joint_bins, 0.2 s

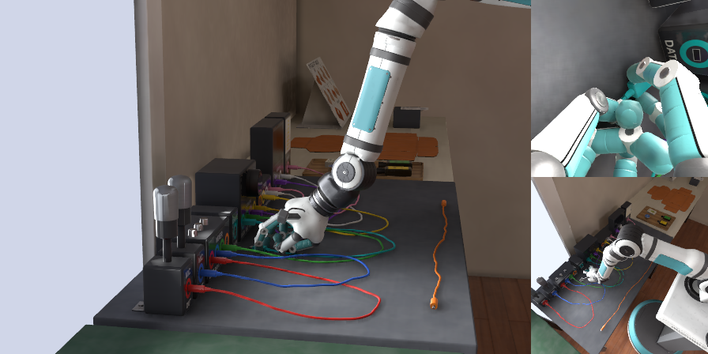R joints -17 70 93 40 -30 57, 704 115 0, 67 -13 -73, 4 -98 21, 28, tips 0 18 119, 25 -9 148, 15 22 148, 17 -13 98, 23 8 76. Torso joints 813. Base. Camera 407 1730 519, 18 -96 -21, -98 -19 0

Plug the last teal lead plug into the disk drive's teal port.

128 128 128 128 128 128 39 128 128 128 122 130 125 125 123 126 128 128 128 128 128 128 128 128 128 128
